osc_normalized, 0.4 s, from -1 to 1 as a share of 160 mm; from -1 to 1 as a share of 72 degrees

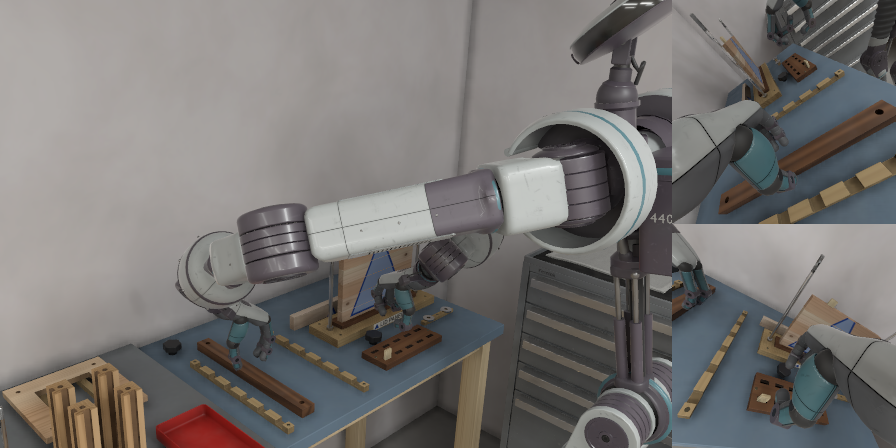R 474 72 117, 10 1 -100, 96 -25 9, 24, tips 24 28 133, 25 89 135, 9 54 93. L 657 360 55, 2 0 -100, 1 100 0, 48, tips 21 -24 154, 30 -92 155, 6 -93 154. Base. Camera -468 1262 894, 65 -68 -33, -72 -70 3

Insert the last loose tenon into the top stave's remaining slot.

[0.000, 0.000, 0.000, 0.000, 0.000, 0.000, 0.50, 0.000, -0.042, 0.056, -0.016, 0.062, 0.066, 0.000, 0.000, 0.000, 0.000, 0.000, 0.000, 0.000, 0.000, 0.000, 0.20, 0.000, 0.000, 0.000, 0.000, 0.000, 0.000, 0.000, 0.000, 0.000, 0.000, 0.000, 0.000]
